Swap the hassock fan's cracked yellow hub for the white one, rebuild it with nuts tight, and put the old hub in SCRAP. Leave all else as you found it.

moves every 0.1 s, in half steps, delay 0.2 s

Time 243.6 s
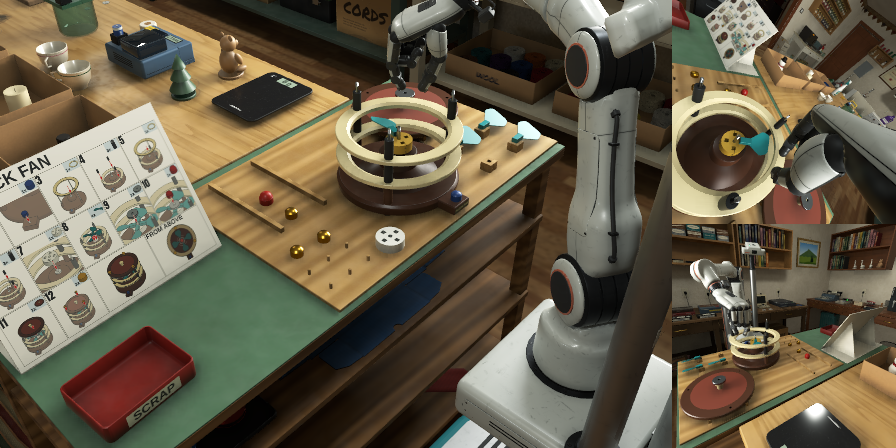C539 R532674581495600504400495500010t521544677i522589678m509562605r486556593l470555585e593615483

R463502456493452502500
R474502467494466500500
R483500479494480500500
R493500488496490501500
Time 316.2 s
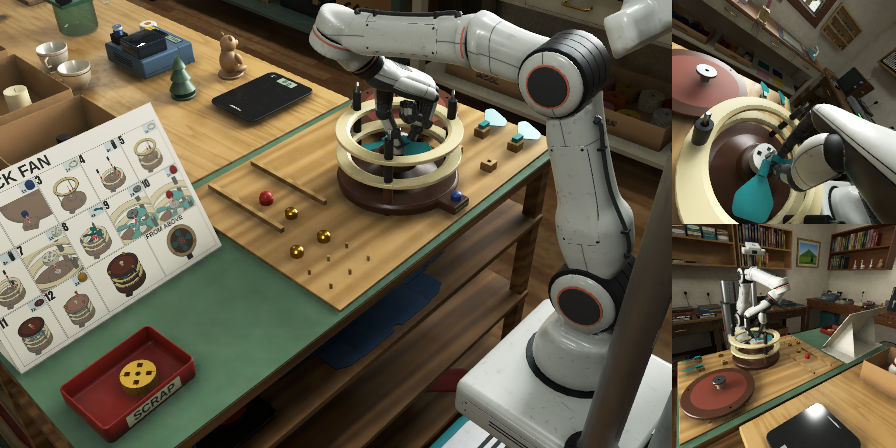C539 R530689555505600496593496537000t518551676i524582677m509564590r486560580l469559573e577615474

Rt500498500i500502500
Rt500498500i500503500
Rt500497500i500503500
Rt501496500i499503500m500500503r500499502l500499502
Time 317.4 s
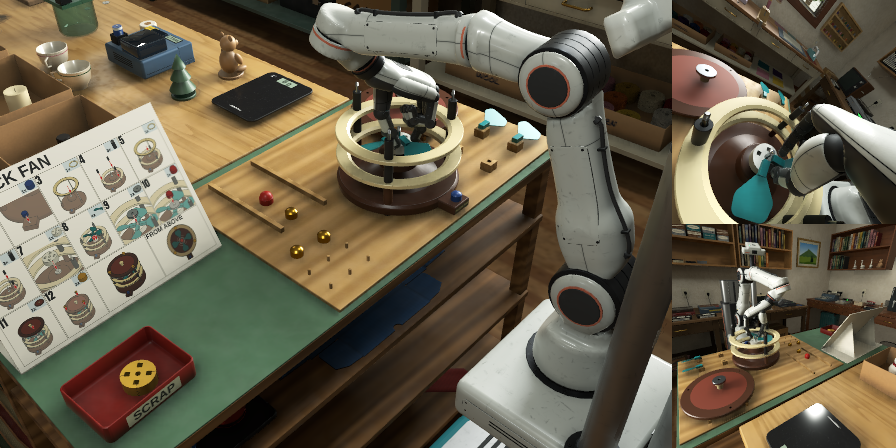C539 R530688555505600496593496537010t521544676i522589678m509563602r486558590l469557581e577615474

R534422518500468500500l501500502
R553414526502452501500m500499502r500499502
R564412531502442501500m500499501l500499502
R573418536504438499500
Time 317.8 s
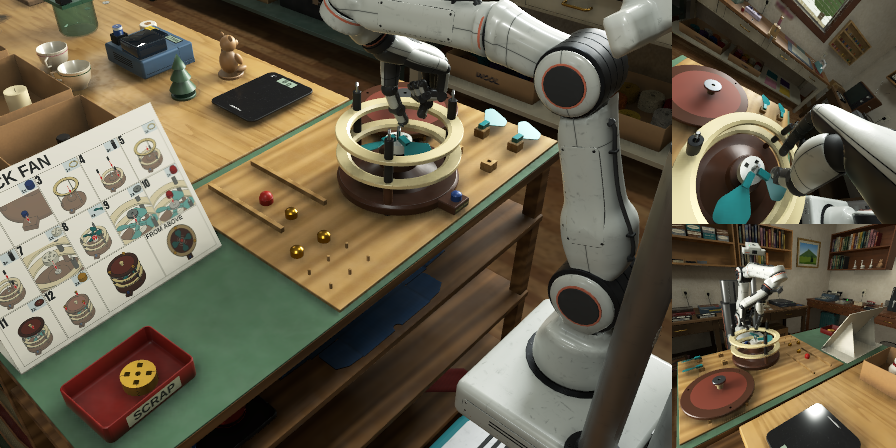C539 R536672559506600498583497556010t521544676i522589678m509562605r486558593l470557583e585612468

R580432540504436499500
R585456543504438501500l501500501
R594482550506442502500
R594510550506446502500
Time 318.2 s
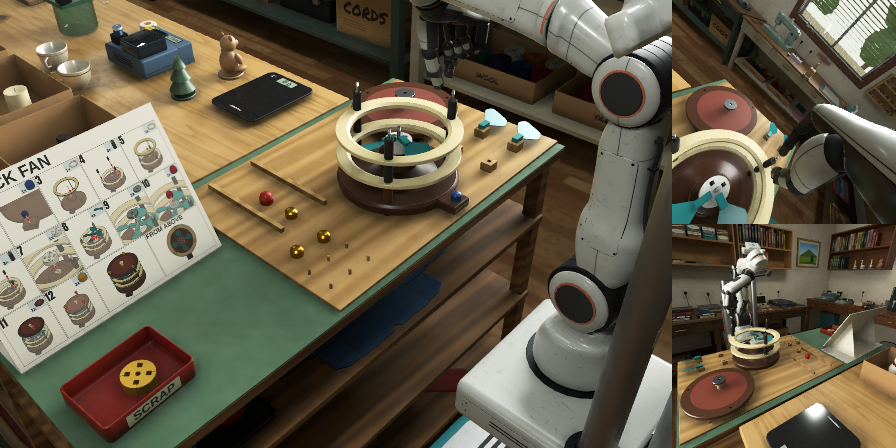C539 R553658568506600500547497588010t521544677i522589678m509562605r486557594l469556584e600610454

R587534546505450504500
R576546541505454504500
R558546529506458502500
R547542524506458502500
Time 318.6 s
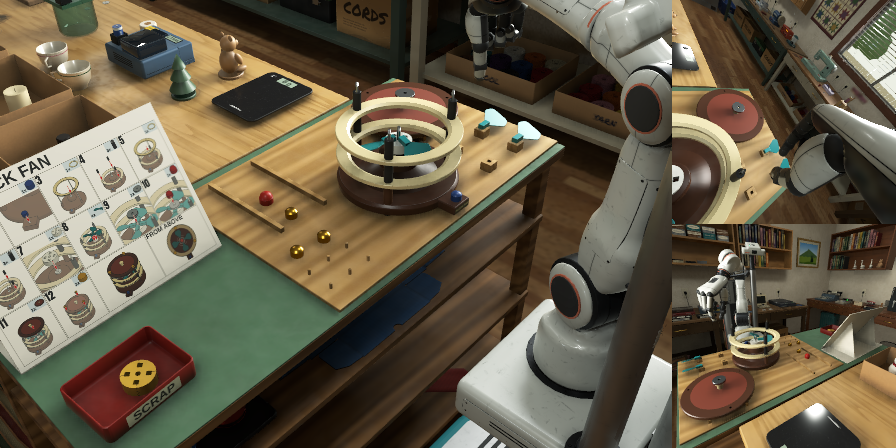C539 R571664578503600502509497600010t521544677i522589678m509562605r486557594l470556585e602611445

R543542523503458503500
R545546524503460503500
R543548523503462503500
R543548523501460502500
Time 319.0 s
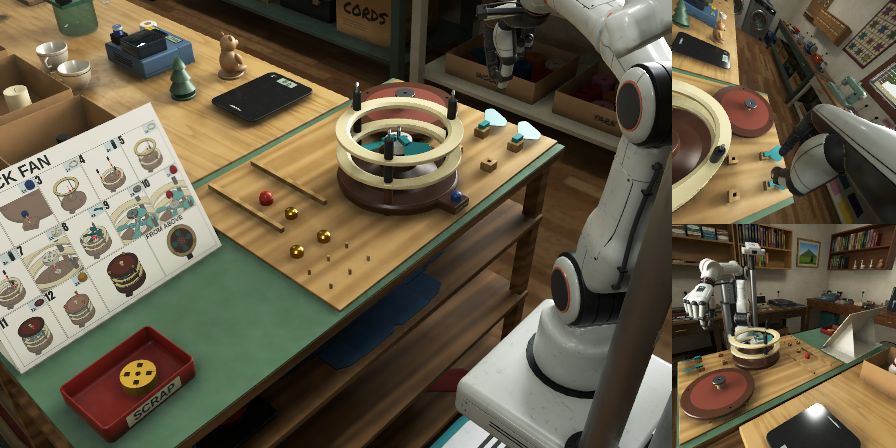C539 R581673583501600504477496597010t521544677i522589678m509562605r486557594l470556585e600610446

R545552525501460502500
R547556526501462502500
R549558527501460502500
R545556525501460502500
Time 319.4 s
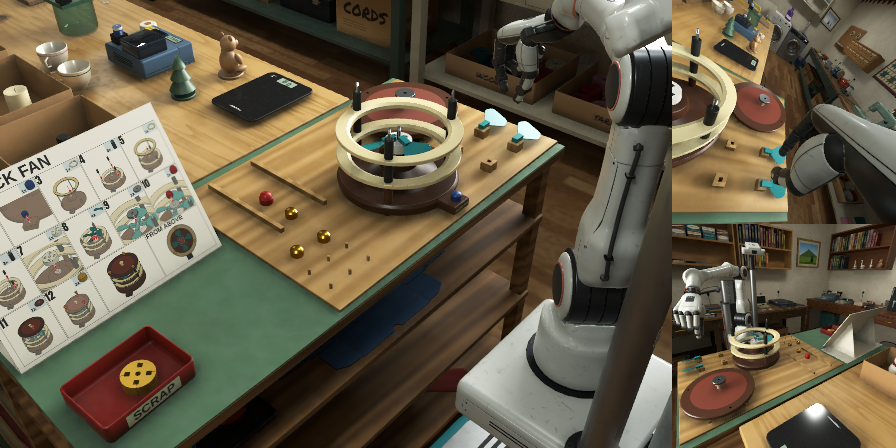C539 R590684589498600505449494586010t521544677i522589678m509562605r486557594l470556585e599610458

R539548522499466502500
R527534514499478502500
R515518506500488500500
hold
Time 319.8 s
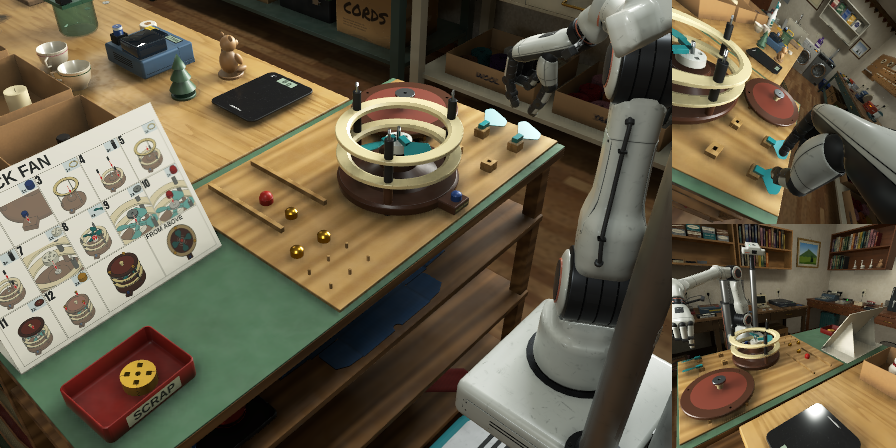C539 R599695593495600505429493570010t521544677i522589678m509562605r486557594l470556585e604612473

R501500498
R501500498500500500500
hold
hold
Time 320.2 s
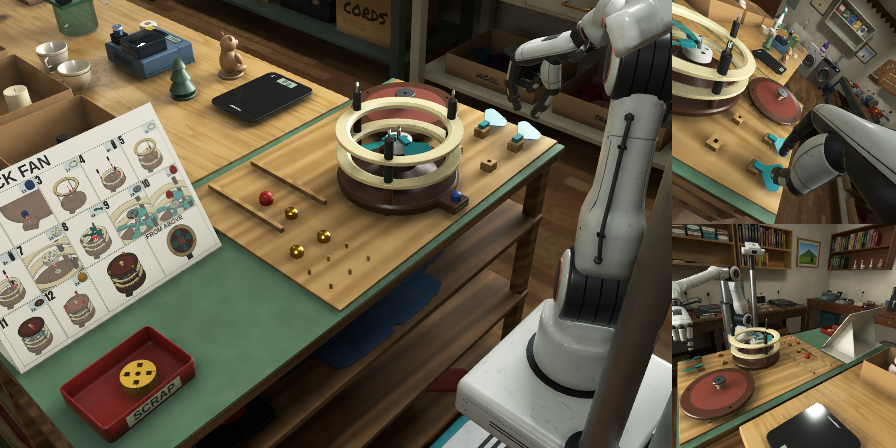C539 R599695594495600505427493568010t521544677i522589678m509562605r486557594l470556585e604612474

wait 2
Rm499500500
R498498499
hold
R499500498
R499500498
hold
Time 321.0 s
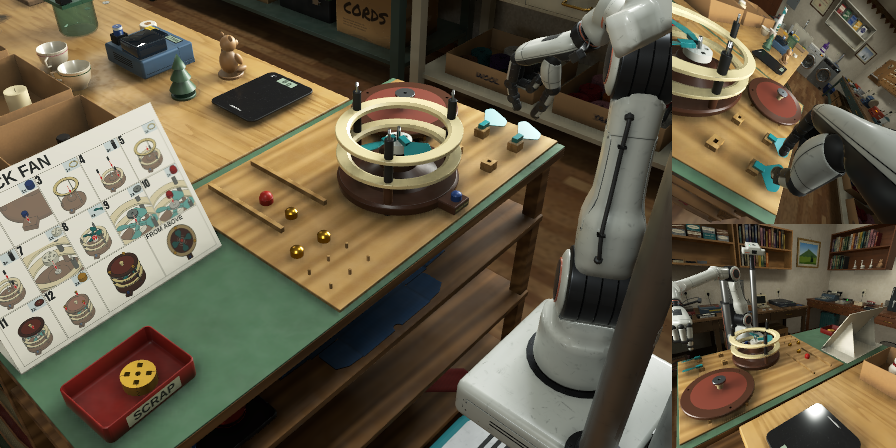C539 R599695594495600505427493568010t521544677i522589678m508562605r486557594l470556585e604612474

R497506497i501500500m499500500
R492518491
R491530489
R493538490m499500500
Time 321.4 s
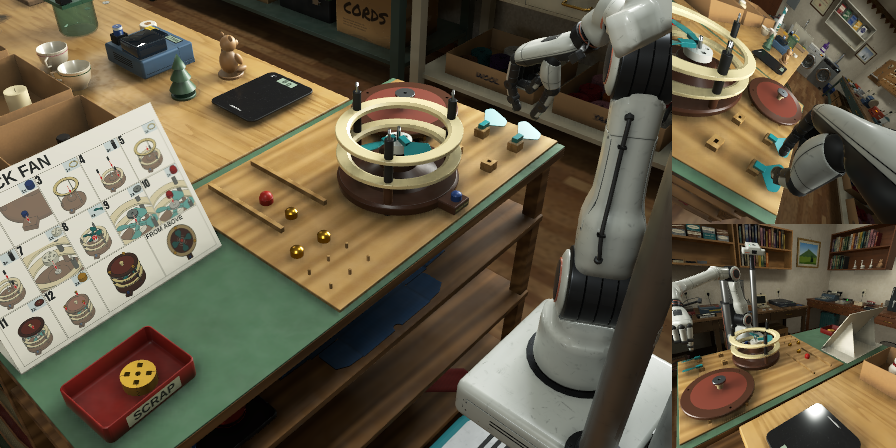C539 R599697593495600505427493568010t521544677i523589678m508562605r486557594l470556585e604612474

R494542492
R497540497m499500500
R498532499i501500500m499500500
R499526498
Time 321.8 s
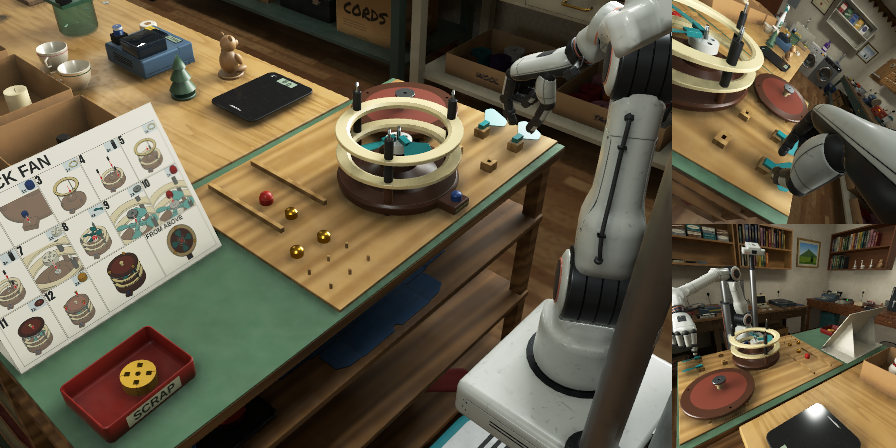C539 R597705591495600505427493568010t521544677i524589678m507562605r486557594l470556585e604612475

R499516498m498500500
R501508498
R501504498
Ri500501500
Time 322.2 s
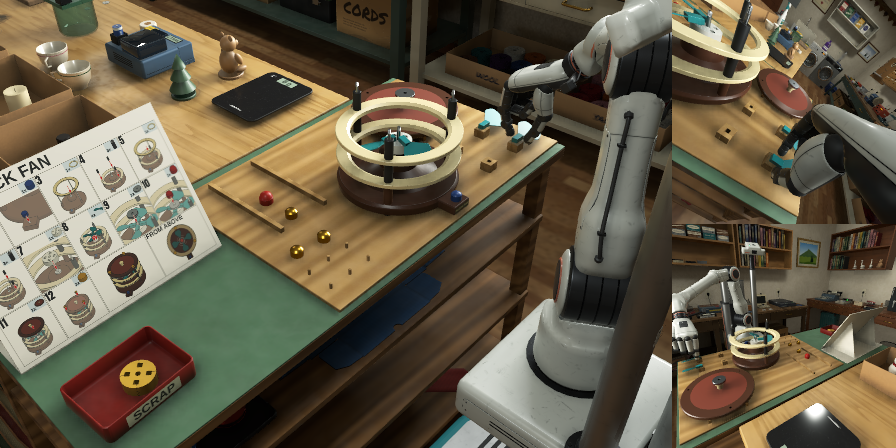C539 R597711591495600505427493568010t521544677i525588678m506562606r486557594l470556585e604612476

Ri501501500m499500500
Rt500503500
Rt501505500i502495501m499500500
Ri501493501m499500500
Rt500505500i501492500m499500500
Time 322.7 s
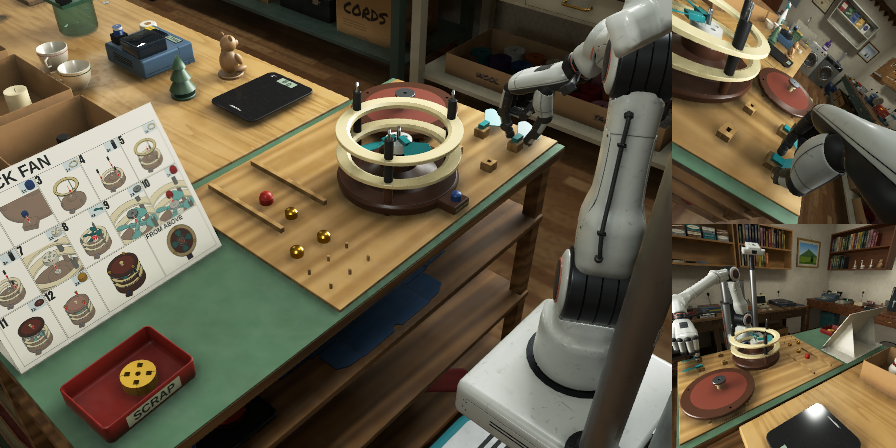C539 R597711591495600505427493568008t521546677i527588677m505562606r486557594l470556585e604612476

Rt500502499i499501499m500500499l500500499
Rt500505498i498499497m501500496r500500496l500500497
Ri498499498m502499495l501500496
Rt500506499i498496499m502499495r500500496
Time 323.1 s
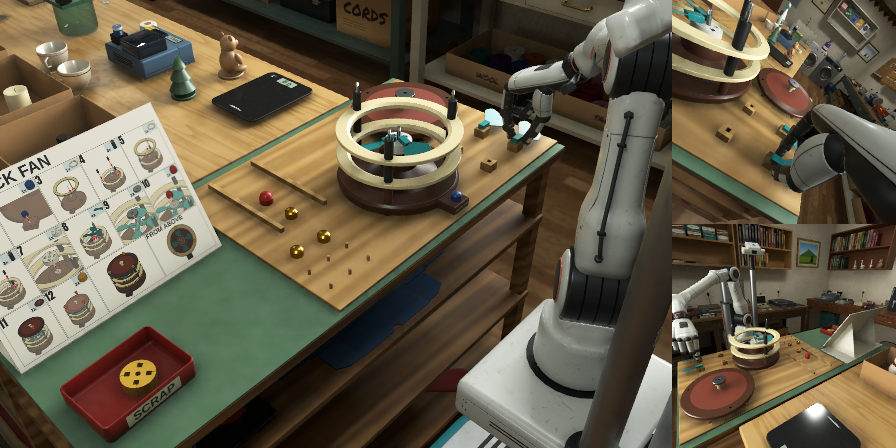C539 R597711591495600505427493568003t521549677i527583678m504562605r486557594l470556584e604612476

Rt501506499m502500495r500500496l501501496
Rm502500496r500500496
Ri499496499m501500496r500501496l501501497
R500498500m501500496r500501496l500501497
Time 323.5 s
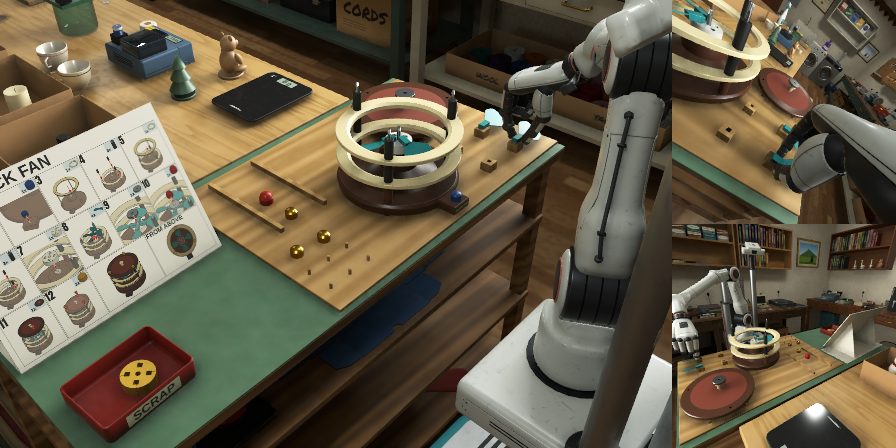C539 R597711591495600505427493568000t521551676i525583677m507562599r486557588l470556580e604612476

R500490500t500505499m501500496r500501496l500501497
R500482500m501500496r500501496l500501497
R500476500i499496499m501501496r499501497l500501497
R499474498
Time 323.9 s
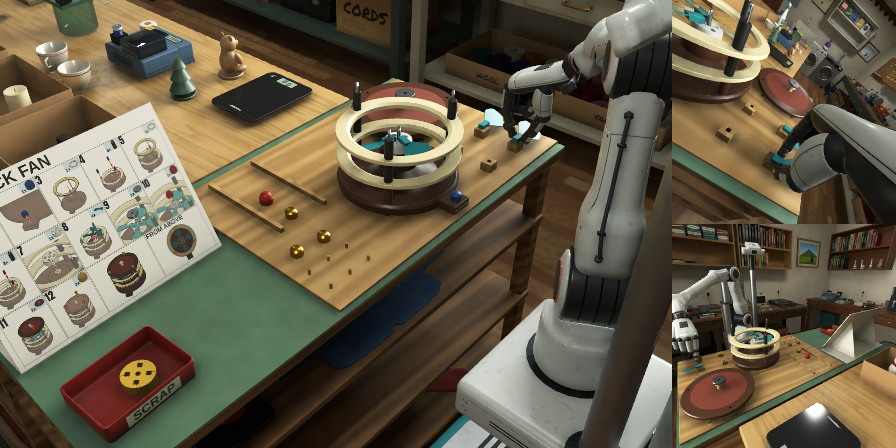C539 R597710591495600505427493568000t521551676i524583677m509562594r486558583l470558576e604612475

R499462498t501505499i500495499r499502499
R491446495
R472428488500502500500
R454414480500506500500t500506498i500494498r500501499
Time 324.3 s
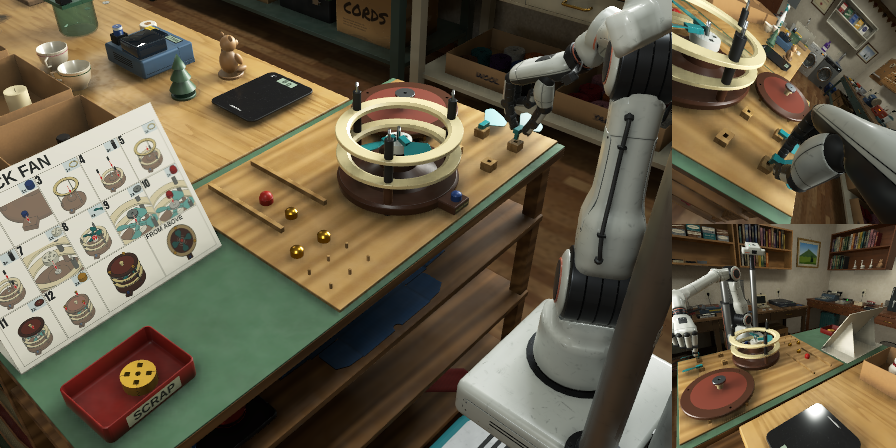C539 R597703591495600505427493568000t520551676i523583678m509563591r486559581l469559573e603612472

R445408474501508498500
R441410473501510498500
R439414472500510500500
R437416471500508500500
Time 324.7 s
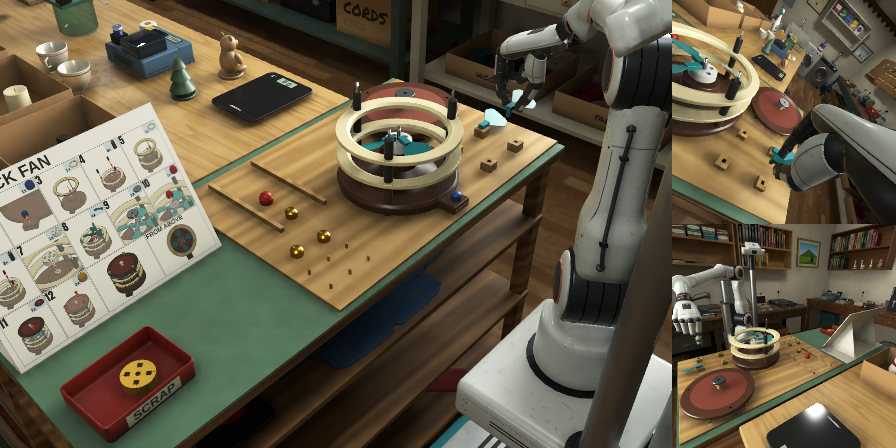C539 R587684587496600506431493572000t520551676i523582677m509563591r486560580l469559573e600610460

R434420470502508501500
R426426468502510501500
R421438465500510500500
R414452460500508500500
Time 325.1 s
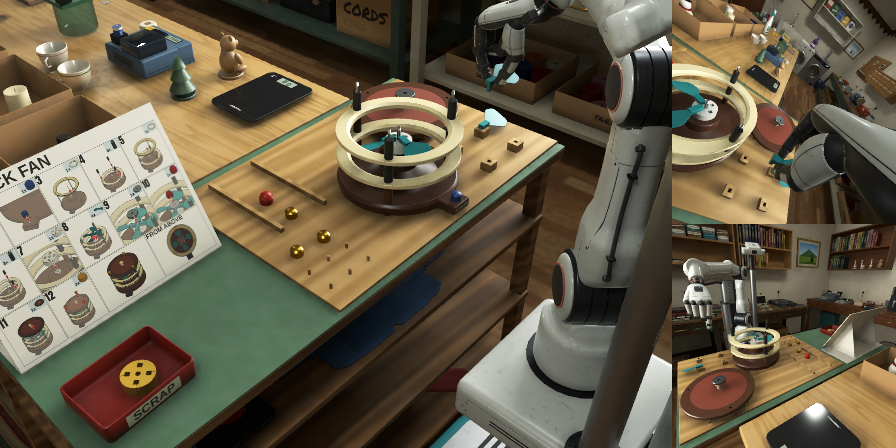C539 R572666581497600507436493577000t519551676i523582677m509563591r486560580l469559573e599610450

R406466458502508501500
R404486458502508501500
R406510458502508501500
R411534462500510500500
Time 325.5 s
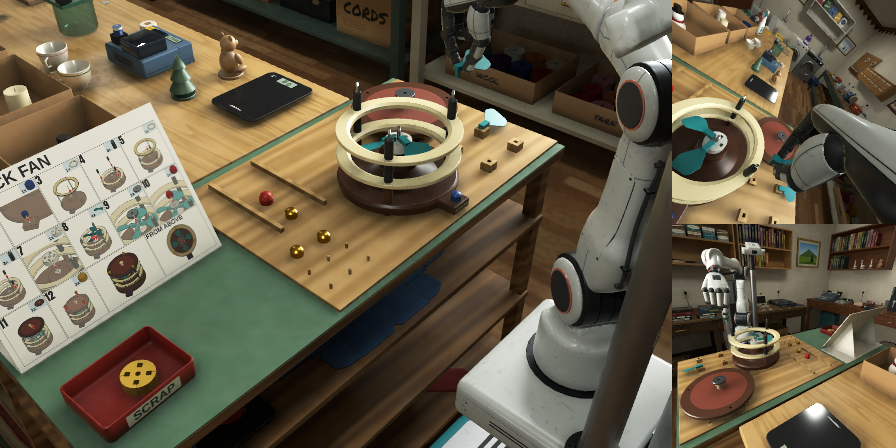C539 R553657572499600508442493581000t519551676i523582677m509563591r486560580l469559573e602611444

R430564469499510502500
R454584480501510502500
R476580489501508502500
R491564495500506500500
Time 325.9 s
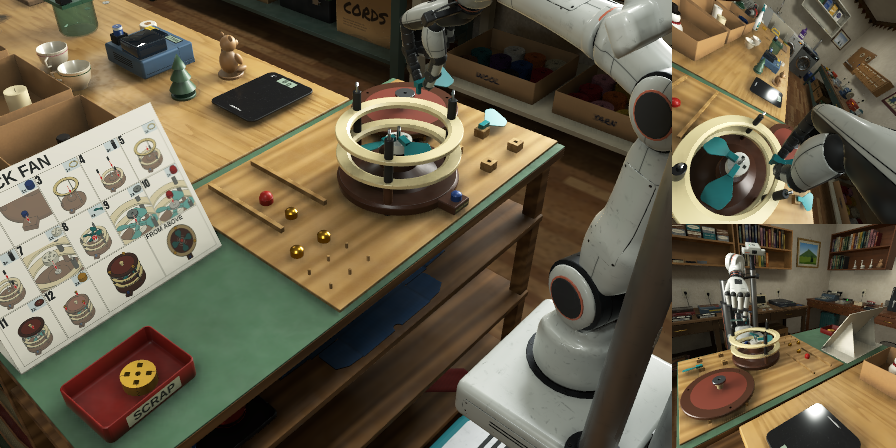C539 R536667565501600508448494585000t519551676i523582677m509563591r486560580l469559573e606611443

R500542500500504500500
R500524500
R502510499
R502504499
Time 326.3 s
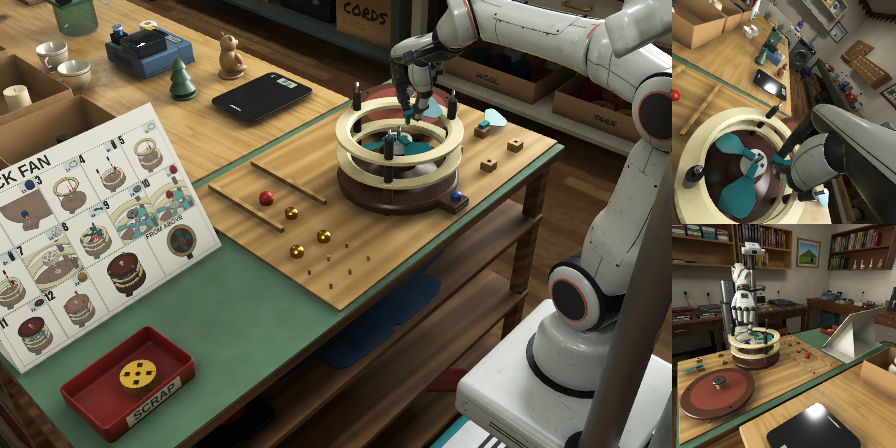C539 R533680564501600508452493587000t519551676i523582677m509563591r486560580l469559573e606611444

hold
hold
R500500500500502500500
hold
hold
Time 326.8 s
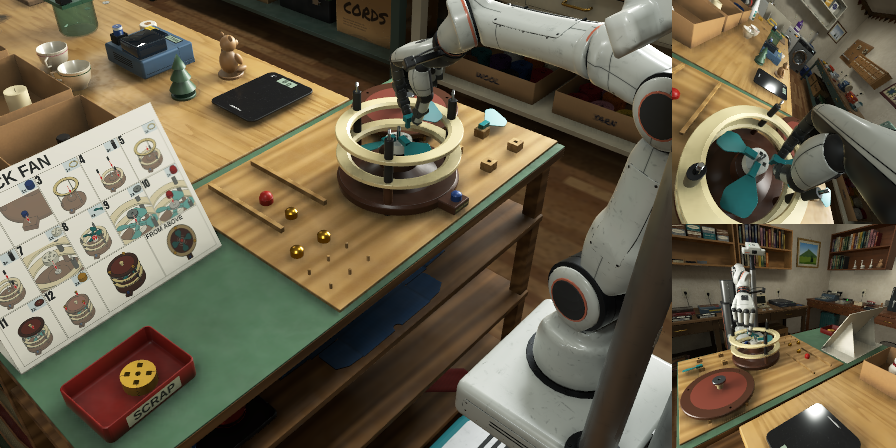C539 R533681564501600508452493588000t519551676i523582677m509563591r486560580l469559573e606611443

hold
R502498501
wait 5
R502500501
hold
hold
R501500498
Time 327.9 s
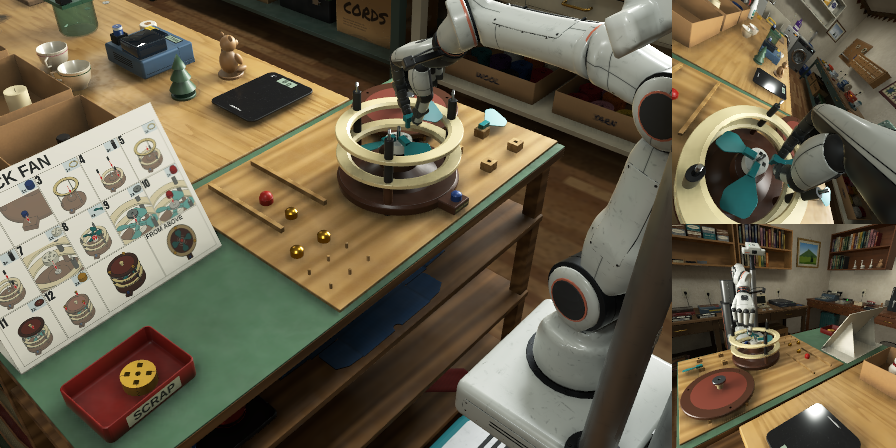C539 R534681564501600508453493588000t519551676i523582677m509563591r486560580l469559573e606611444

R497508495499500502500
R496516493499498504500
R497518495
R501516498
R501510502
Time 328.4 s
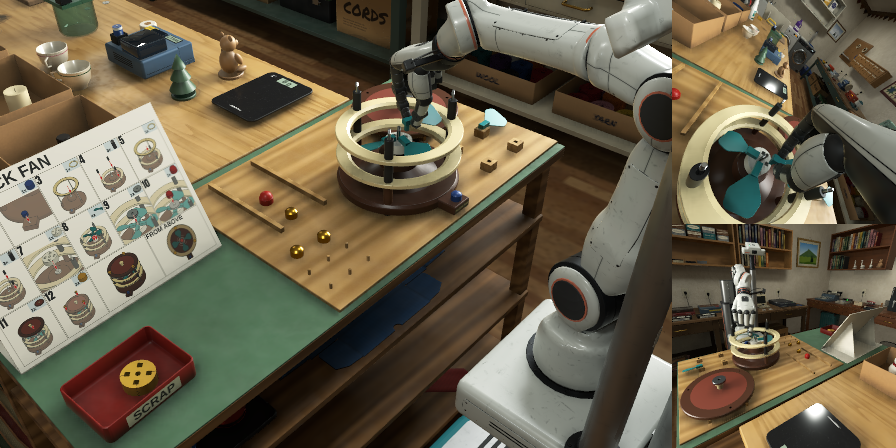C539 R533683563500600508452493587000t519551676i523582677m509563591r486560580l469559573e606611443

R501508502
R501506504
R501506504
R501504502
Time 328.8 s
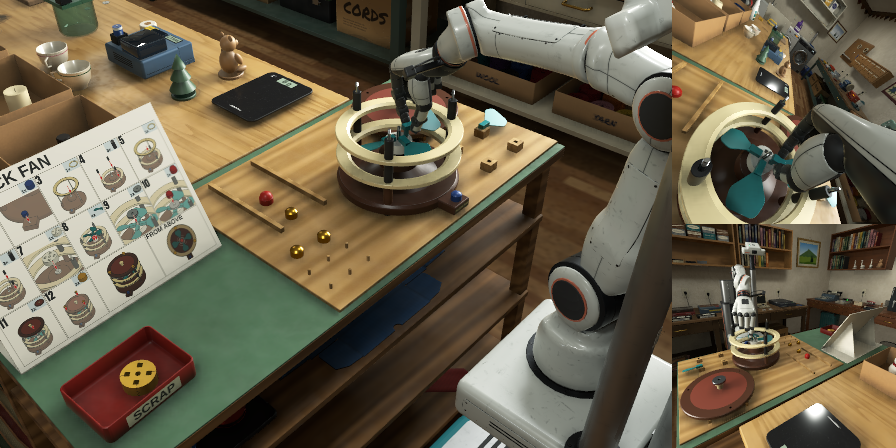C539 R533686563500600508452493587000t519551676i523582677m509563591r486560580l469559573e606611444

R502504501
hold
R501500498
hold
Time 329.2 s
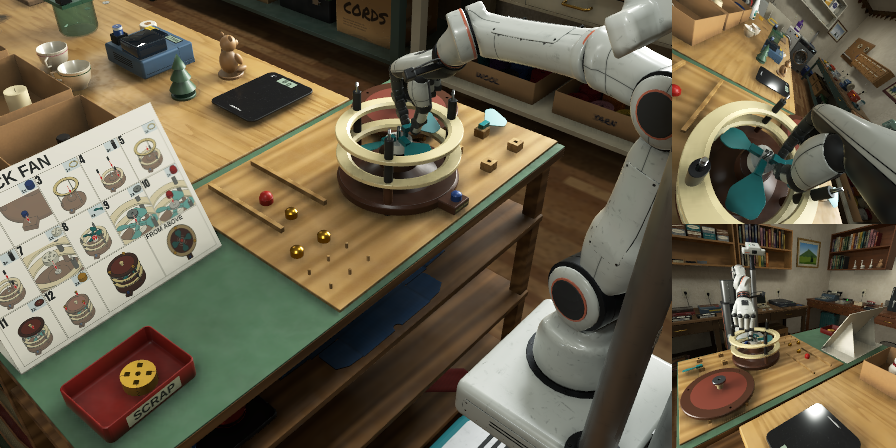C539 R533687564500600508452493588000t519551676i523582677m509563591r486560580l469559573e606611444

hold
hold
R500502500
R500506500
R501510498
